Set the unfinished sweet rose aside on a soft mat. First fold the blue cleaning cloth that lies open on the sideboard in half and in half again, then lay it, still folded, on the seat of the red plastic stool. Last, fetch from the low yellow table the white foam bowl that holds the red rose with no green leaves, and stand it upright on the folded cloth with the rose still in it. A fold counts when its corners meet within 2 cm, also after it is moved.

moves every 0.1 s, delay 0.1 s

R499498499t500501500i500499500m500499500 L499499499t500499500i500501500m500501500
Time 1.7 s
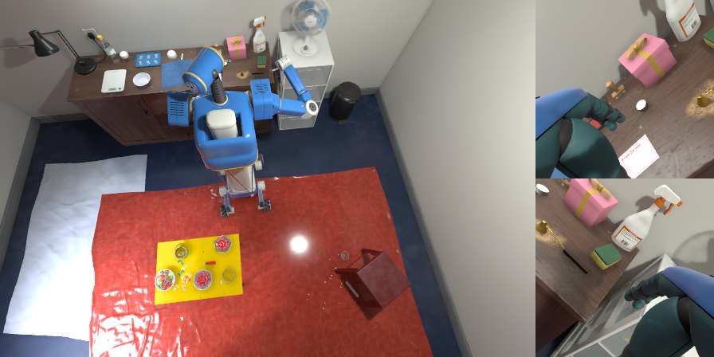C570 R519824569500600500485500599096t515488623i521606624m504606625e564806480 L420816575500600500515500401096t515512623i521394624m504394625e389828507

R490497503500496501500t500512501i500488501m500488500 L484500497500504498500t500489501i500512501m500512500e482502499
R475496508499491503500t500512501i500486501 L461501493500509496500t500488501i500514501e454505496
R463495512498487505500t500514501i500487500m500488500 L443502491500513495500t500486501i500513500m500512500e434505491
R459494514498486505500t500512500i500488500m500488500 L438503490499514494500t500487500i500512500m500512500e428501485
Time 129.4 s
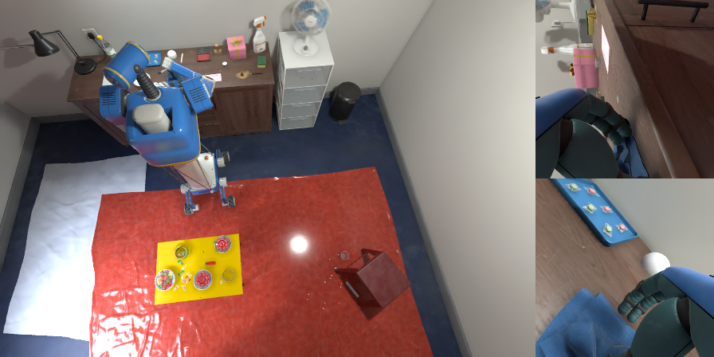C570 R314861605499600504466496594058t515510624i522584625m504584626e398819541 L321863580475569568409507459052t515487624i521420625m504420625e261841475

R498488505496500498500t500483499
R498487503495500498500
R497487500494500498500
R496491496494500498500
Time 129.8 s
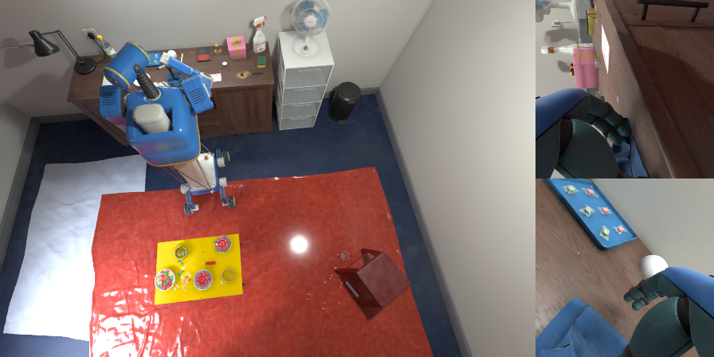C570 R313856607501600497466503594096t515491624i522604625m504604626e395815544 L321863581475569568409507459052t515487624i521420625m504420625e261841475

R495494494495500499500t500499500
R495498493
R495500493
R495504494
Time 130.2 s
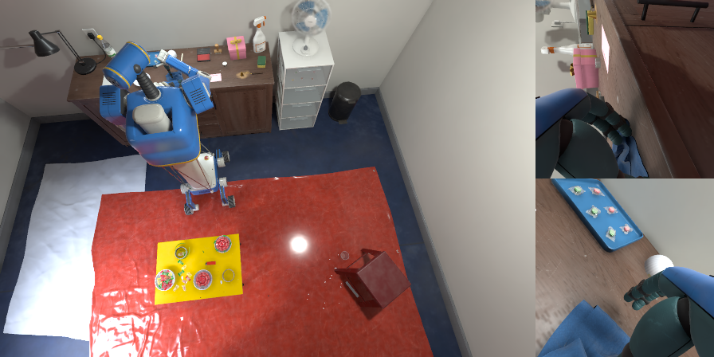C570 R311855605503600492466509594096t515489624i522604625m504604626e391813545 L321863581475569568409508459052t515487624i521420625m504420625e261841475

R496506496
R498507499501500500500
R500508501503500501500
R500508502504500501500
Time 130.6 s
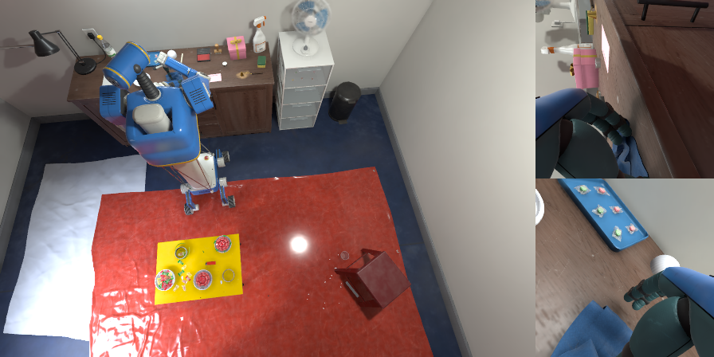C570 R309858604503600493466508594096t515489624i522604625m504604626e390814544 L321863580475569568409508459052t515487624i521420625m504420625e261841475

R500507502504500501500
R500505502504500501500
R500504501503500502500
R500501501
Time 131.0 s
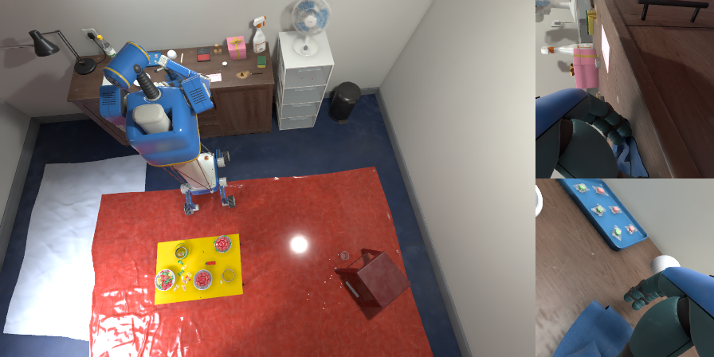C570 R309861605501600498466502594096t515489624i522604625m504604626e391816542 L321863581475569568409508459052t515487624i521420625m504420625e261841475

R501500500502500501500
hold
hold
R501499500
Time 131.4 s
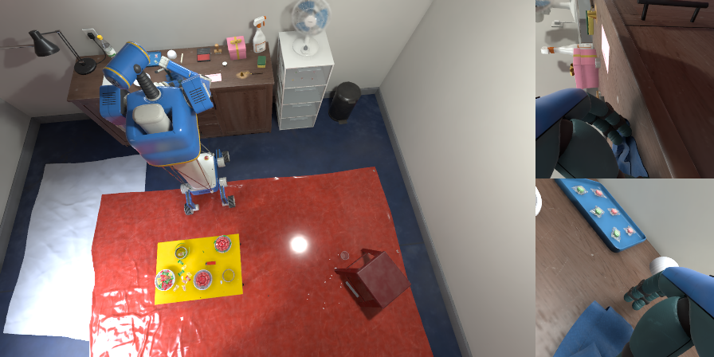C570 R309862606500600500466500594096t515489624i522604625m504604626e391817542 L321863581475569568409507459052t515487624i521420625m504420625e261841475

hold
hold
R501499499
R501500498
R501500497501500500500
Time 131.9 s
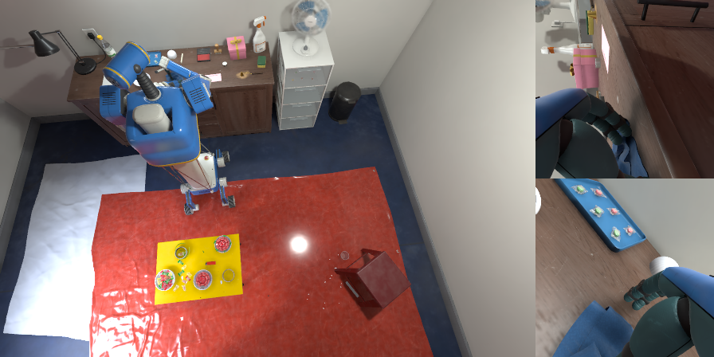C570 R309862606500600500466500594096t515489624i522604625m504604626e391817542 L321863581475569568409507459052t515487624i521420625m504420625e261841475

R502499496
R504499494
R504499493
R504498493
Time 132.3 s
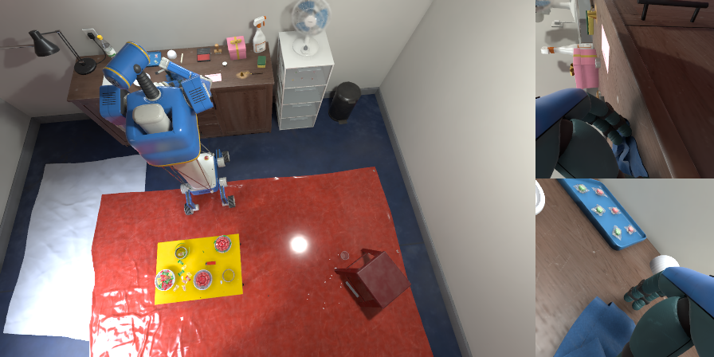C570 R310863604500600501466499594096t515489624i522604625m504604626e392818541 L321863581475569568409508459052t515487624i521420625m504420625e261841475

R503498493
R502499495
hold
R501498499
